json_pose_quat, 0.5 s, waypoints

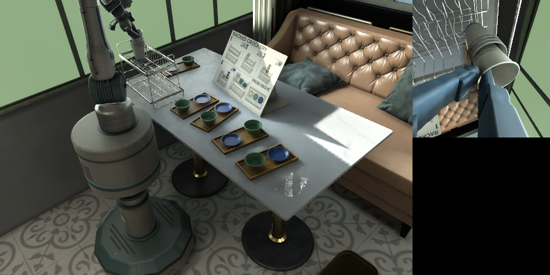R 384 389 1051, 50 22 -84, 36 83 43, 6. Base. Camera -389 -1217 1717, 46 64 -62, 78 -63 -7
{"arm": {"position": [0.384, 0.389, 1.051], "rotation": [0.223, 0.236, 0.930, 0.174], "gripper": 0.006}, "base": [0.000, 0.000, 0.000]}

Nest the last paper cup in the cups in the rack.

{"arm": {"position": [0.384, 0.393, 1.018], "rotation": [0.228, 0.230, 0.934, 0.151], "gripper": 0.007}}
